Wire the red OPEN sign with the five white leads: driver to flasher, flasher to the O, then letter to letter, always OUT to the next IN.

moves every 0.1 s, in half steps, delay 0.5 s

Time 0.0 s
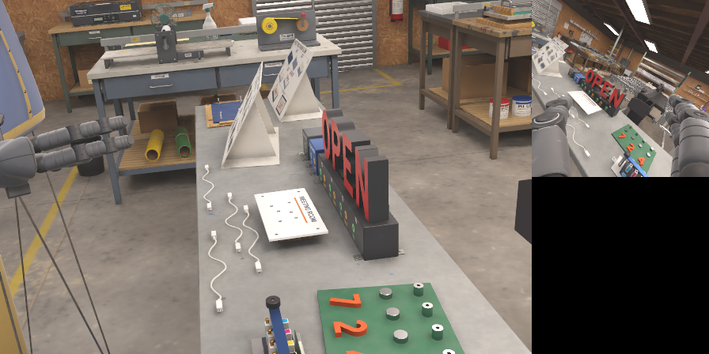C521 R421563478578507562559458431152t500408677i515590678m485590678e267614464

R497496503
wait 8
Rt500501500i500499500m500499500
R500498504493500499500t500509500i500491500m500491500
R501500506484500499500t500512500i500488500m500488500
R503500512474500497500t500511500i500489500m500489500
R505502515462498493500t500509499i500490499m500490499
R508504518446494494500t500507500i500489500m500489500
R510506522436492495500t500506500i500489500m500489500
R513506527427488494500t500506500i500489500m500489500
R513506529421484495500t500507500i500489500m500489500
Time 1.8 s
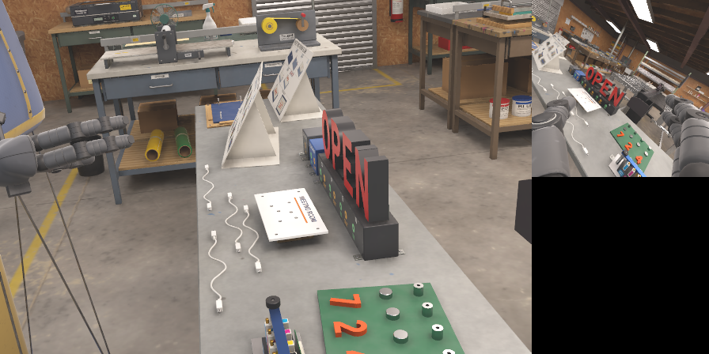C521 R421564479578510562558454433143t500416677i515582679m485582679e267612462

R513506529424478498500t500507500i500489500m500489500
R513508527429476500500t500508500i500489500m500489500
R511506524436476501500t500508500i500489500m500489500
R509504520444476502500t500509499i500488496m500488496
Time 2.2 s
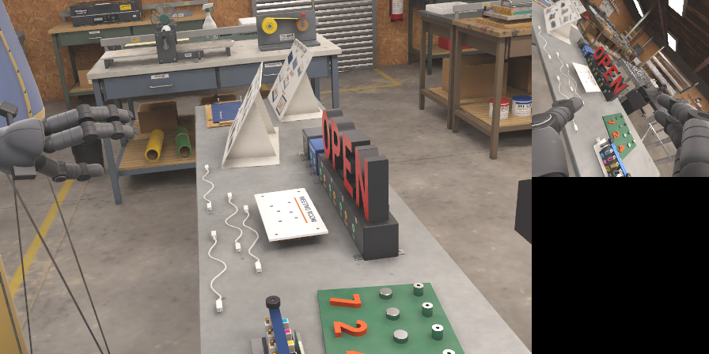C521 R424566482577528557557430458120t500426677i515569678m485569678e266599451

R509504520451476503500t500509500i500488491m500488491
R507502521458478504500t500509500i500488486m500488486
R508502516464480503500t500509500i500488485m500488485
R507502515469482504500t500511493i500489490m500489490
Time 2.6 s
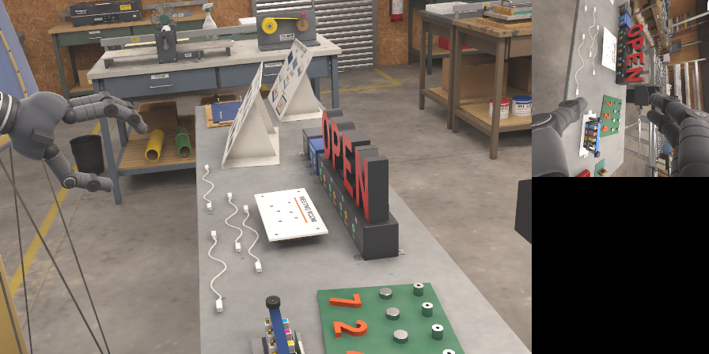C521 R427570488569558543556419518096t500436677i515554678m485554678e275565431

R504502514469482505500t500512488i500490495m500490495
R505500515469480505500t500512484i500494499m500494499
R508502516469478505500t500512488i500495500m500495500
R508504518469474504500t500509493i500495500m500495500
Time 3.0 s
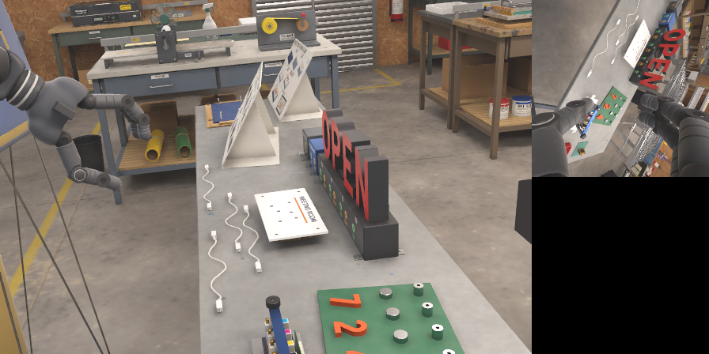C521 R430572491562573530551434555069t500446677i515538667m485538667e284537423

R508504518469472504500t500507497
R508504518469470504500t500506499
R511508524461458501500t500505500
R515512528453442500500t500503500
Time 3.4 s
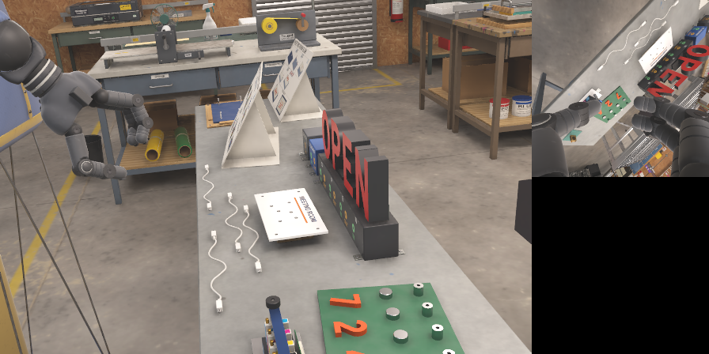C521 R431573493556580522544449574045t500460666i515528660m485528660e291514421

R518516534454432495500t500504499i500498499m500498499
R519516535456428490500t500503500i500499500m500499500
R515518533457428487500t500502499i500498499m500498499e531496505
R515518533458426486500t500505498i500496498m500496498e524510500
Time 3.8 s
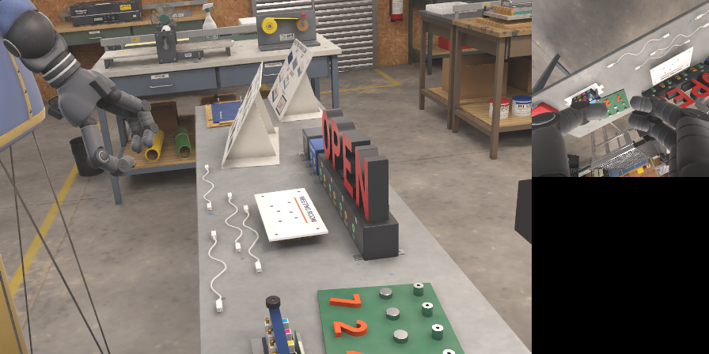C521 R433575496550586512528471591030t500470658i515523660m485523660e303485424

R515520533458426484500t500500501i500501501m500501501e522512501
R515520533455428483500i500502501m500502501e525514502
R515518533458434484500
R514516531461440487500
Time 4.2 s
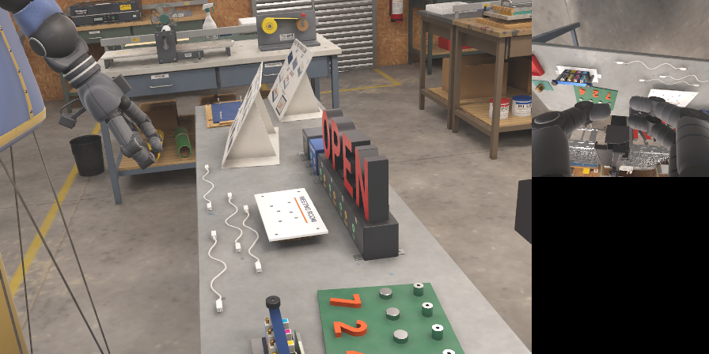C521 R438580504549587505472510596024t500476658i515522660m485522660e321467432

R511512524466450489500
R508508518473462490500
R504504514483474492500
R500502509489486496500
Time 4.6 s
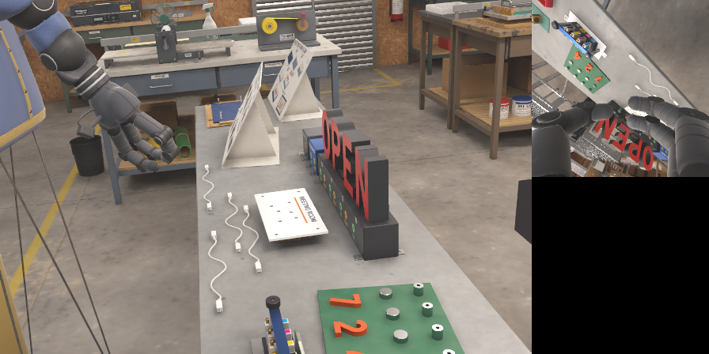C521 R442585510556583506431543558023t500476658i515522660m485522660e329466434

R499500507495494498500
R500498504
hold
hold
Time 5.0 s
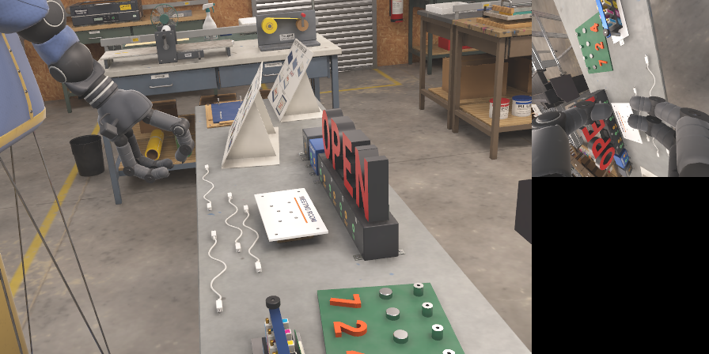C521 R445588515560580506421558520024t500476659i515522660m485522660e333466435

hold
hold
R497496503
R496494506
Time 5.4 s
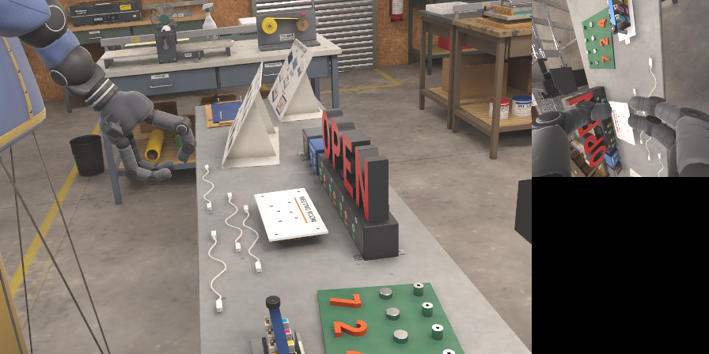C521 R445589516561579506421559514024t500476659i515522660m485522660e334466435

hold
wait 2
B500501500
B500506501
B500513503
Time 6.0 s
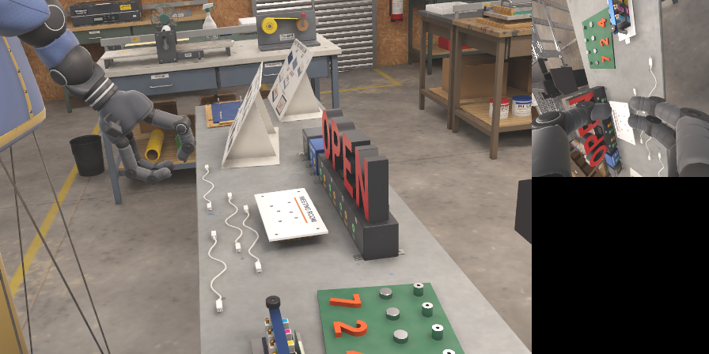C521 R445588516561579507421559514024t500476659i515522660m485522660e334465435

B501520505
B501528507
B501535509
R498496505500500500500 B501542510
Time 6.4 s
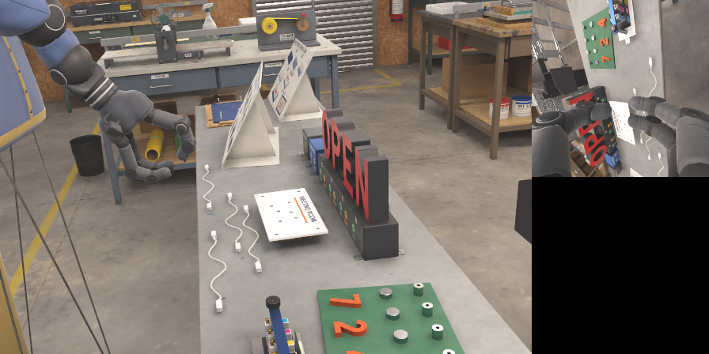C521 R445588517561579507421559514024t500476659i515522660m485522660e335465437

B501548511
B501553513
B501558514
B501562515
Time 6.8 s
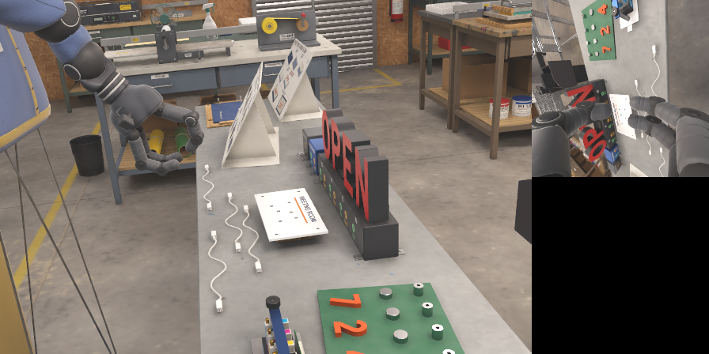C521 R449588530560579508421559513024t500476659i515522660m485522660e339465445

B502566516
B502568516
B501569516
B501570517
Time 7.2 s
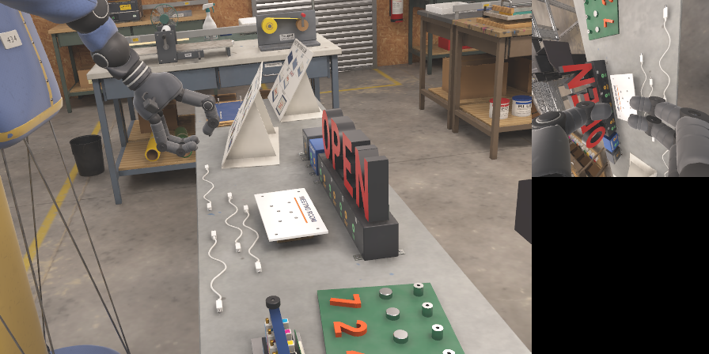C521 R455588562560579511420559510024t500476659i515522660m485522660e350465475

B501571517
B501569517
B502567516
B502564515
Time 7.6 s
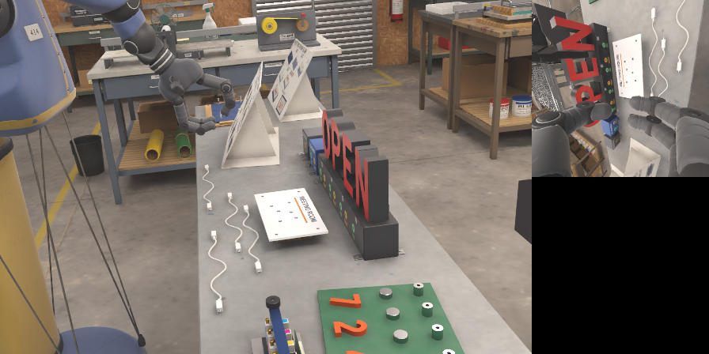C521 R462588600559579513420559506024t500476659i515522660m485522660e361465507

B501561515
B501557514
B501551512
B501545511
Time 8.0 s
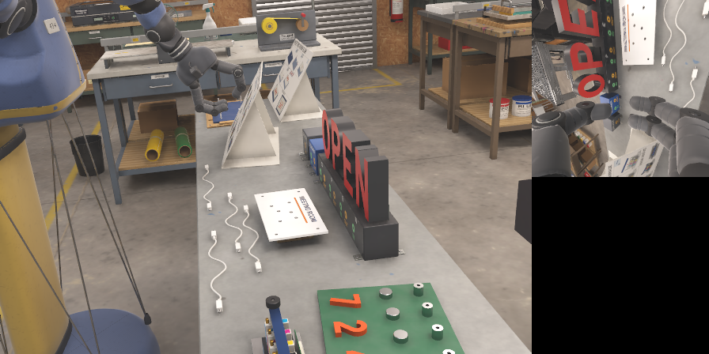C521 R467588639559579516420559501024t500476659i515522660m485522660e370466541

B501539510
B501533508
B501526506
B500518504
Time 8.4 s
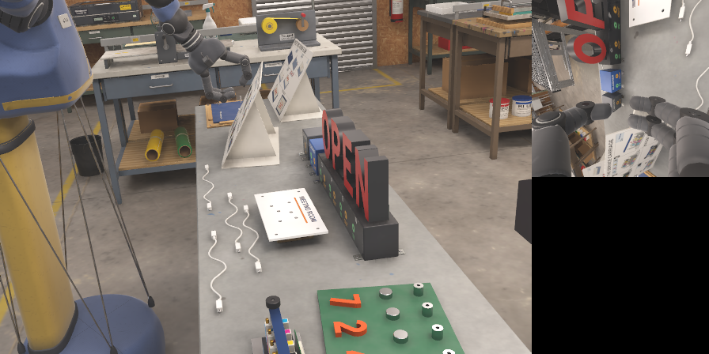C521 R469588668558579519419559498024t500476659i515522660m485522660e376466564

B500510502
hold
hold
hold
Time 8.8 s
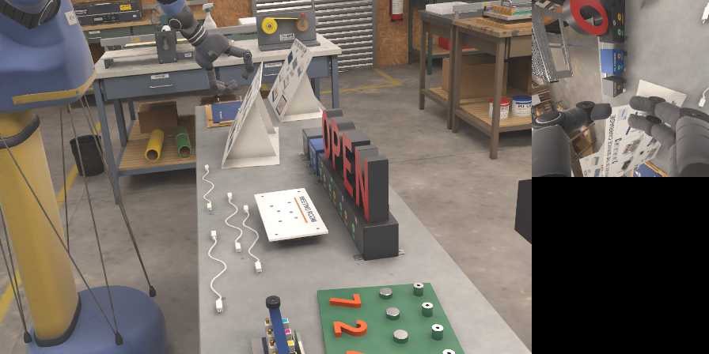C521 R470588690558579520420559496024t500476659i515522660m485522660e380466584

hold
hold
R495500498497500499500
R492506484496502500500
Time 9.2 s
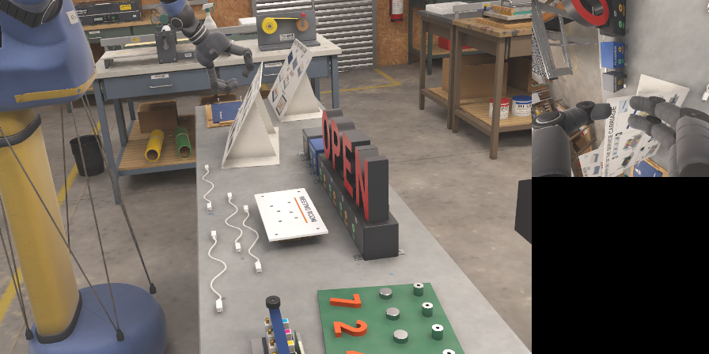C521 R470588694557579521420559496024t500476659i515522660m485522660e380466589

R489514467494502501500
R488522455491504500500
R485530439487504500500
R482536427481506502500
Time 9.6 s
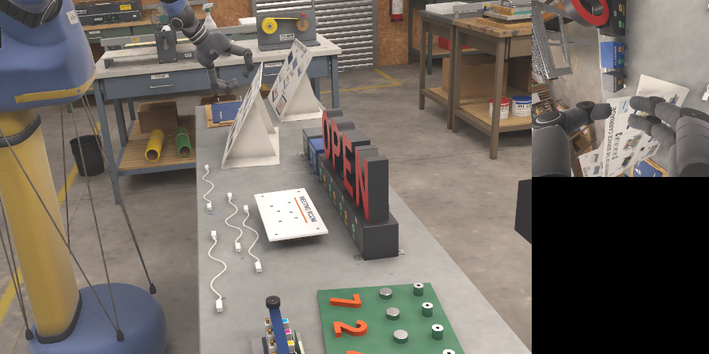C521 R470589694557579520420559495024t500476659i515522660m485522660e381466590

R479542417478506501500
R478546409478506501500
R475550404479508503500e466546469
R474550402478508504500e470542474
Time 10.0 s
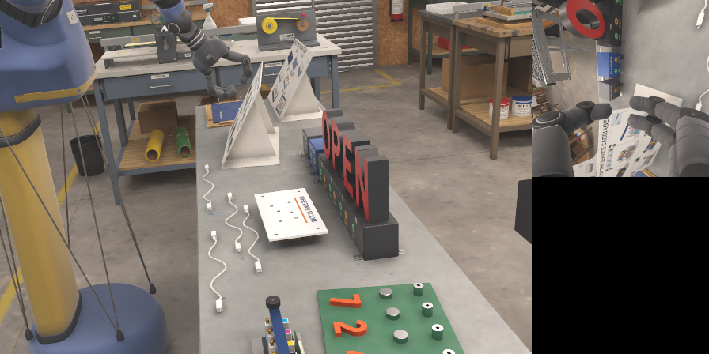C521 R468593685558580515419559494024t500476659i515522660m485522660e378468587

R477550403478508504500e475538479
R477548403478508506500e473536480
R475548404480506509500e471536480
R475550404484506512500
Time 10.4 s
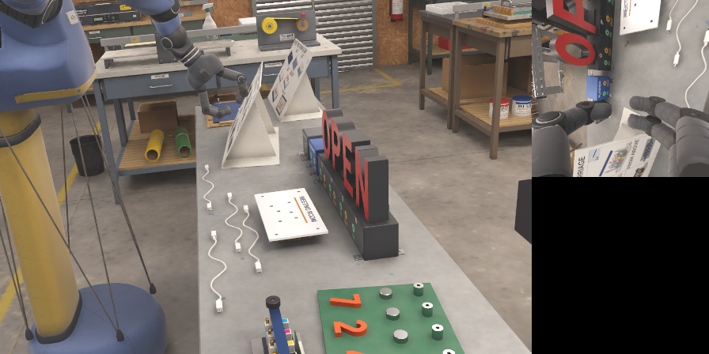C521 R464605662557582499418556488024t500476659i515522660m485522660e370477580

R478548400489506514500
R478548400495504518500e450538477
R479548402504502522500e473490495
R480544404510502526500e488470503
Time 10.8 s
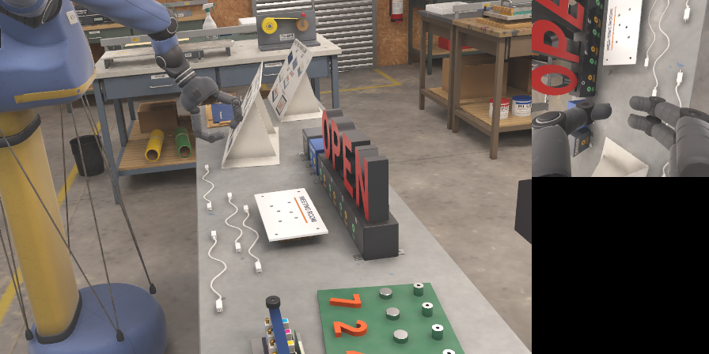C521 R460615642553583485416551484024t500476659i515523660m485523660e365483576

R481542403517500532500e486492498
R481544401522500534500e491512495
R482538409523500531500
R484532423519498527500
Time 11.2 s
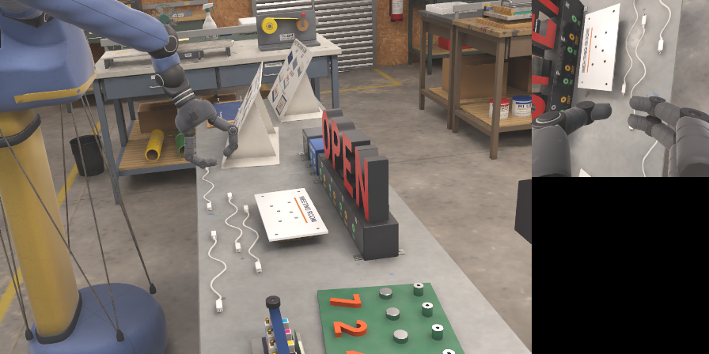C521 R455627620542588480410540484024t500476659i515523660m485523660e355492571

R486528436515498524500
R486524447514500520500
R490518459511500515500
R493510470507500510500
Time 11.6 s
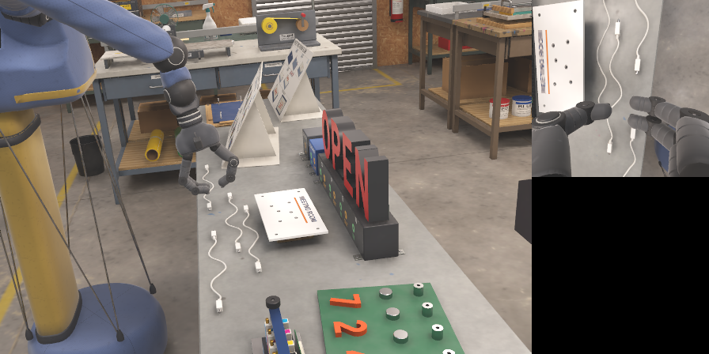C521 R451639596518598495402517488024t500476659i515523660m485523660e353489571

R494504483503500507500
hold
R497496499500500500500
hold
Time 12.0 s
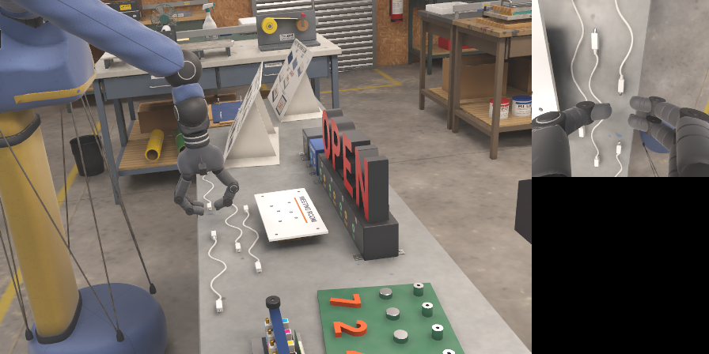C521 R448646583502600507401503488024t500476659i515523660m485523660e358493572

hold
R498502501
R499510498
R500522496
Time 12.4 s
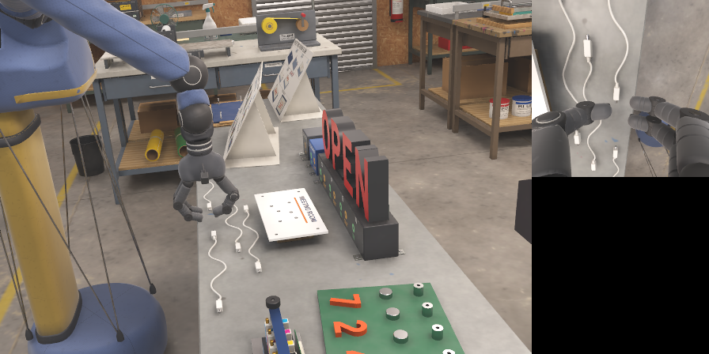C521 R448647581499600508401500488024t500476659i515523660m485523660e361492573

R502532495
R504538494
R503538492
R502532495
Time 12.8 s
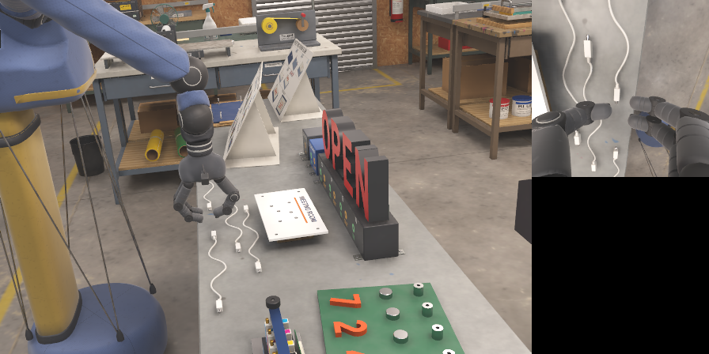C521 R448648581499600509401500488024t500476659i515523660m485523660e362493573

R501522497
R498510501
R496502502
R496500502
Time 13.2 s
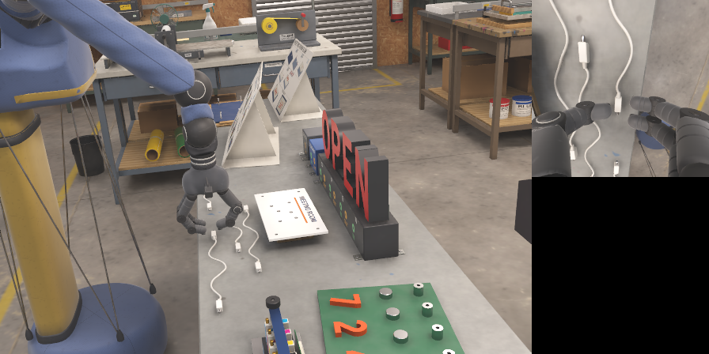C521 R449656579499600509401500488024t500476659i515523660m485523660e367495575

hold
Ri500500501
Ri500500502
R496500502t500505500i500497501m500496500
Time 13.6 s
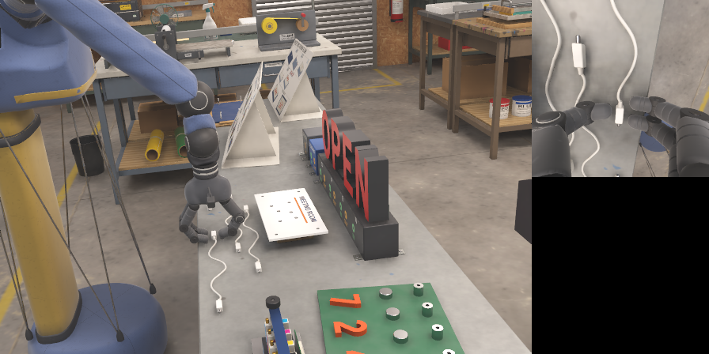C521 R450661578499600508401500488024t500476659i515522659m485523660e371497576

Ri500496501m500495500
R496498502
Rt500503500i500496501m500495500
Rt500503500i500496501m500495500
R496498502m500495500
Rt500503500i500496501m500495500
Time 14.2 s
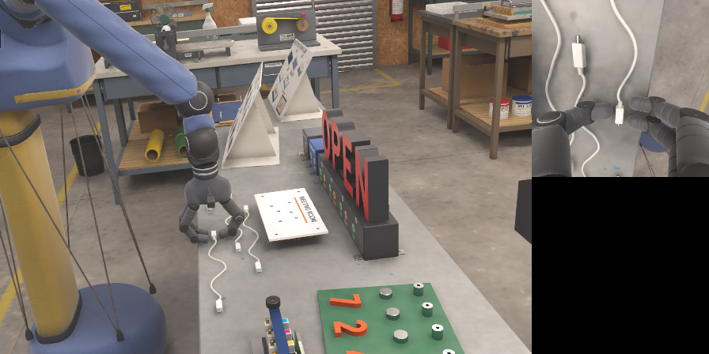C521 R450661578499600508401500488021t500478658i515521659m485521660e371497576

Rt500499500i500496501m500499500
Rm500501500
Rt500500499i500501501m500499500
Rt500506497i500499499m500495497
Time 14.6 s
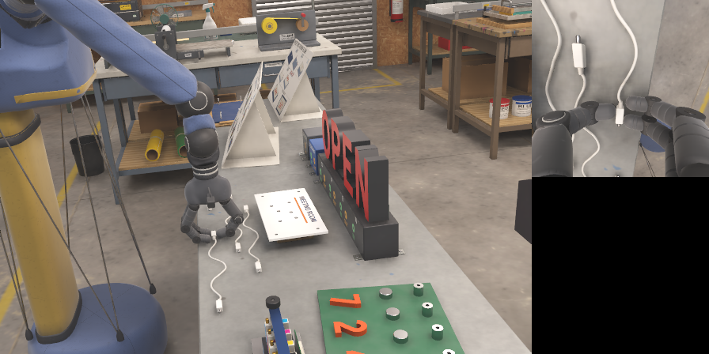C521 R450661578499600508401500488011t500482658i515516659m485515660e371497576

Rt500511494i500495497m500490495
Rt500514493i500491496m500488494
Rt500513493i500490496
Rm500488494
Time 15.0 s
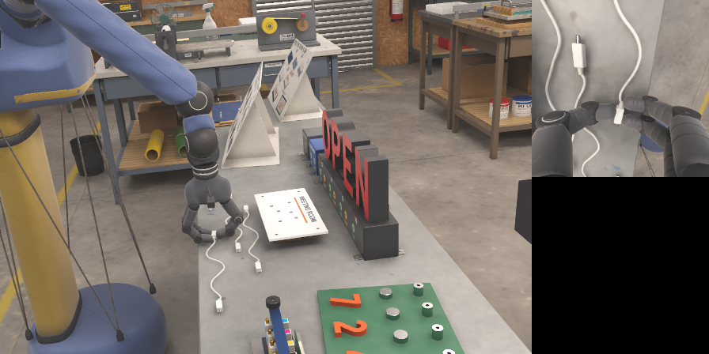C521 R450661578499600508401500488009t500482658i515513659m485514660e371497576

Rt500513493
Ri500491496
Rm500487494
R496494502
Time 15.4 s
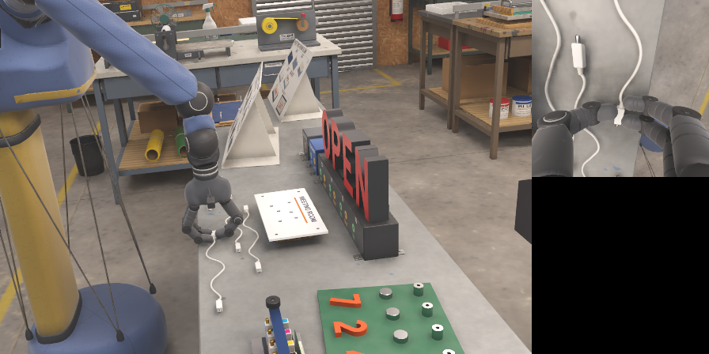C521 R450661578499600508401500488005t500485658i515512658m485512660e371497576

R497492503
R496486506500502496500
R495482509502502490500
R495482509501500488500
R494484507500500491500e462522485
R495488509501502493500e465526486
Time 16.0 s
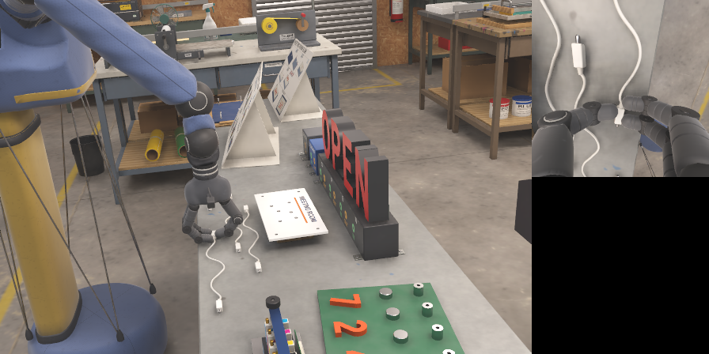C521 R450661578499600509401500488005t500485658i515512659m485512660e371497576

R497490508501502493500e467532487
R498490510501500493500
R494488507501500493500e474516492
R494486505501502493500e475508494
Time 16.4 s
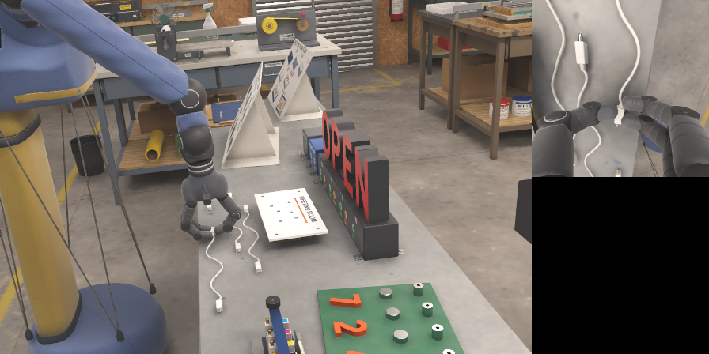C521 R450658580506599509401507489005t500485658i515512659m485512660e360500571

R494486507499502494500e482508495
R494490511499500494500e482514495
R497490517502500490500e480502496
R496490520502502486500e487478500
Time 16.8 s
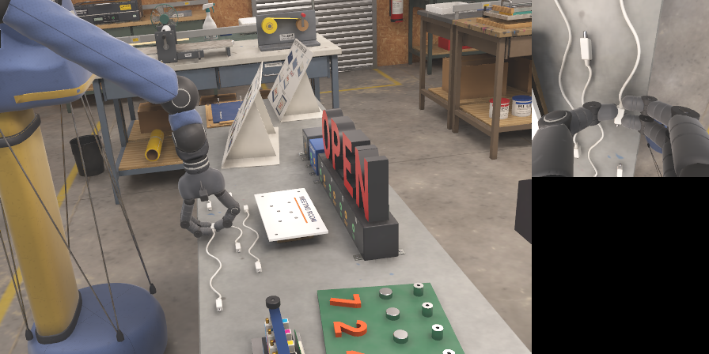C521 R450657581511599510401512490005t500485658i515512659m485512660e351506568

R496482520503502483500e490458502
R493482519503502483500
R494484520503502483500
R494484525505502482500
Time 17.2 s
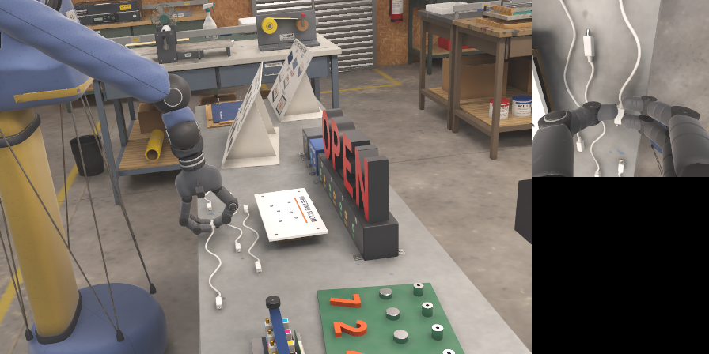C521 R450655583516598511402517491005t500485658i515512659m485512660e347505567

R492480544507506477500
R492474568511512471500
R490474588515514475500
R488478598517516485500
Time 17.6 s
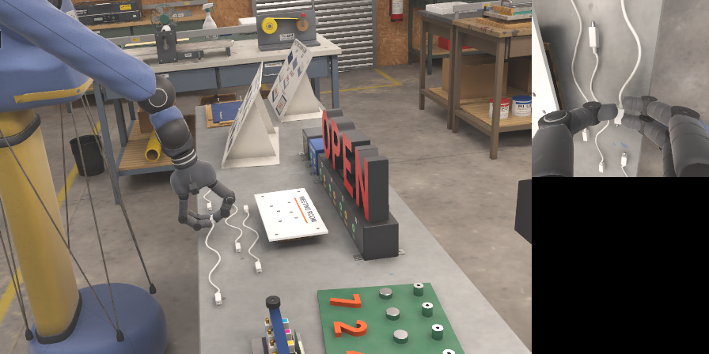C521 R450652587528595512404528493005t500485658i515512659m485512660e345493568

R492484605521516497500
R492490612522518505500
R492490616522518510500
R489490615521518512500
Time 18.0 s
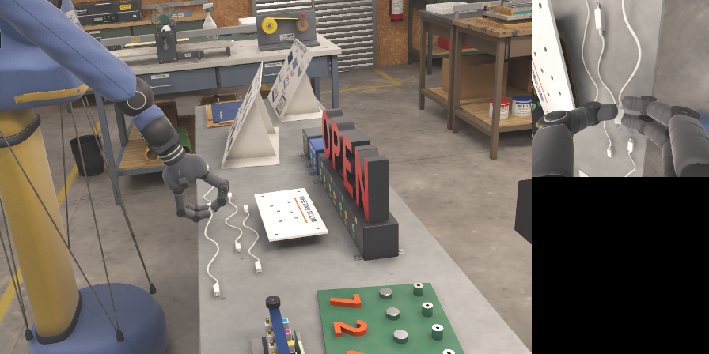C521 R448648598544588515410545501005t500485658i515512659m485512660e342485569

R494490602519516513500
R501490588517516514500
R508492580517516514500
R518494577518518516500
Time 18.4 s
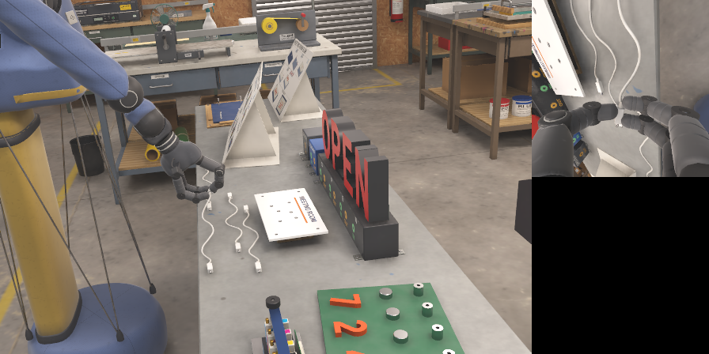C521 R447645622547585522412543520005t500485658i515512659m485512660e341491568

R528494575518520520500
R539496566518520520500
R545496554516518521500
R546496547515518522500e533634524
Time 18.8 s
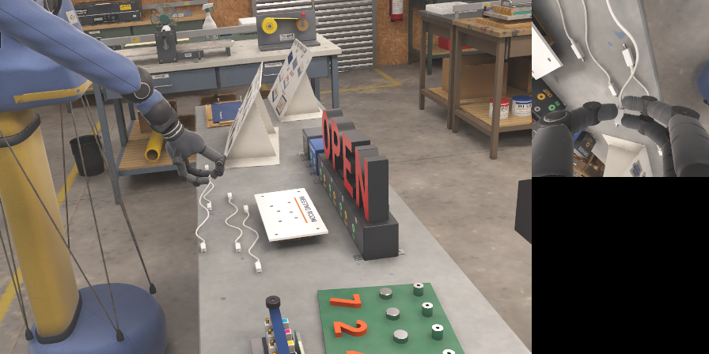C521 R446644641543586528412532536005t500485658i515512659m485512660e340501566

R550498545515518522500e549624535
R558498544513520523500
R561498542512522525500
R566498542513522527500
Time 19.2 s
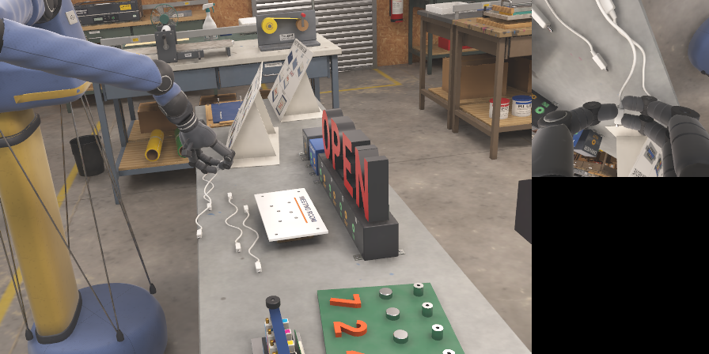C521 R452643657536587534416514552005t500485658i515512659m485512660e341528566

R570500542513522529500
R574498545514524531500
R579498552512526532500
R582500559510528535500
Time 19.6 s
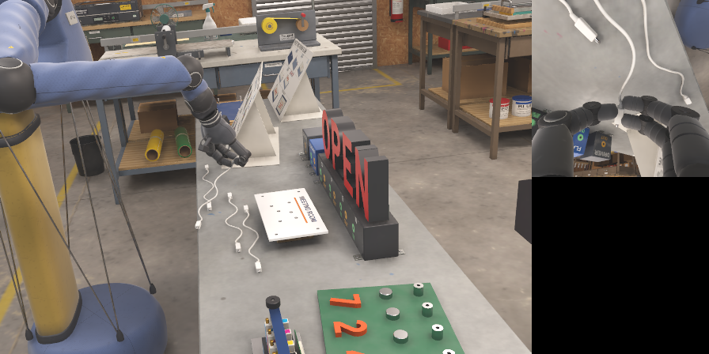C521 R465643668525588541425491566005t500485658i515512659m485512660e355562576

R577502561509526533500e613528587
R567504564506524528500e598500569
R549508563503518521500e577480548
R536508563500514513500e560474534
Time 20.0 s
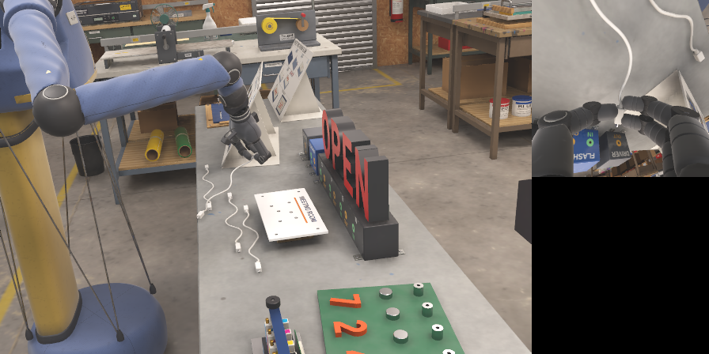C521 R479644676514587547440470574005t500485658i515511659m485512660e371574587

R524510562499512507500e546472523
R514512564498508501500e538472515
R508514560497506499500t500514491i500490495m500487493e531478514
R506512555497504499500e527484516
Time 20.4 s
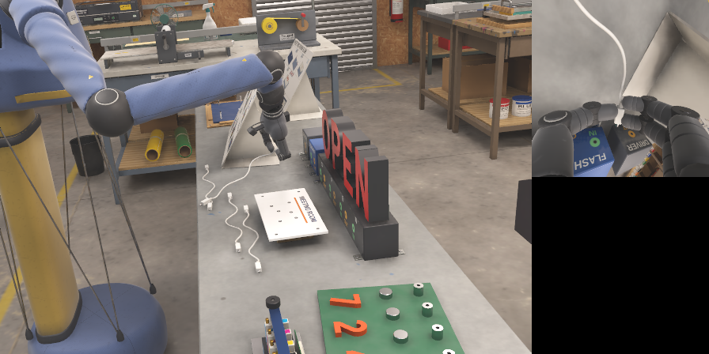C521 R497645691501585553468450581005t500485658i515511659m485512660e398579607

R505510544498504501500e524482513
R503506536e519480509
R501502526499502498500e512490508
R499502516e505500506
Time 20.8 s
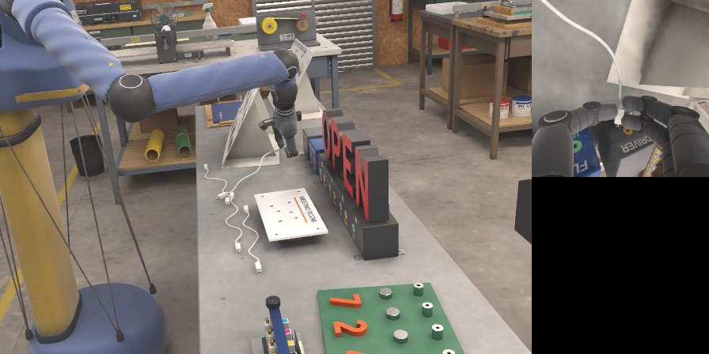C521 R502648703500585552476449583005t500485658i515511659m485512660e405574611

R500500509
hold
hold
R496496502
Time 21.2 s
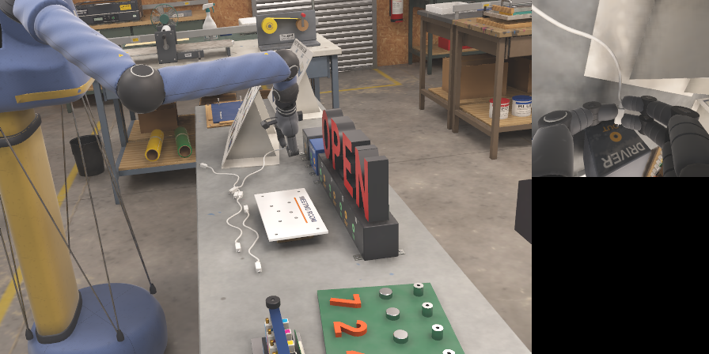C521 R504652714500586551479451584004t500485658i515511659m485512660e411569614

hold
hold
R497496499
R497494495
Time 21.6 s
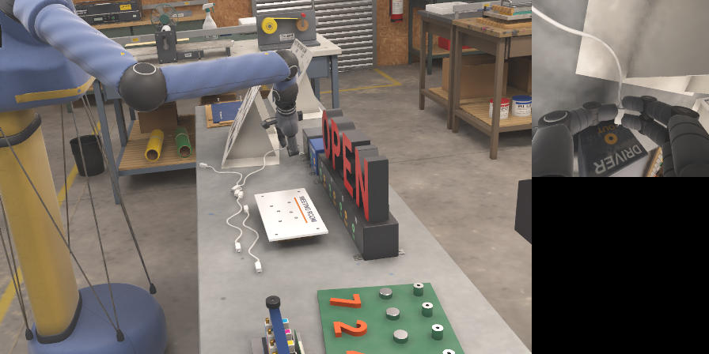C521 R504652715501586551479451584004t500485658i515511659m485512660e412569614

R494492487
R493490481502498499500
R493488475
R492486468500498500500
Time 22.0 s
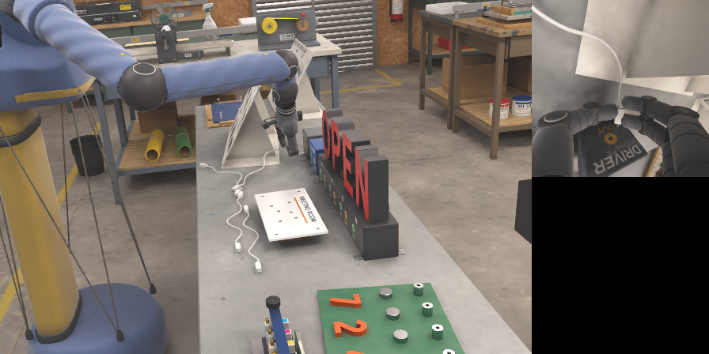C521 R504652715501586551479451584004t500485658i515511659m485512660e412569614

R489482463499496498500
R485476458497494495500
R481468449492494493500e482452460
R477460445488492488500e479440455
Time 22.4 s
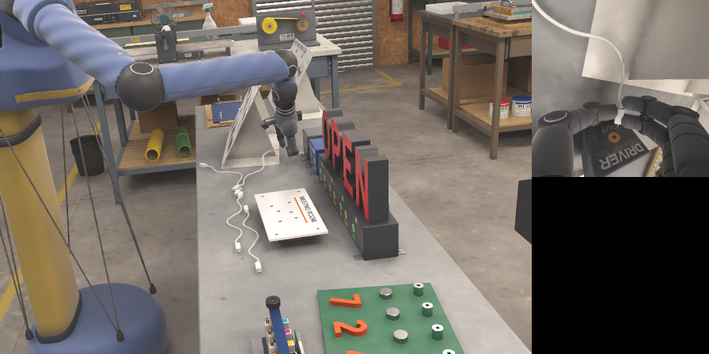C521 R503651713501586551478450584004t500485658i515511659m485512660e410569612

R470452441482490484500e470448454
R466448441478488481500
R463438440473488480500
R460432442469486477500
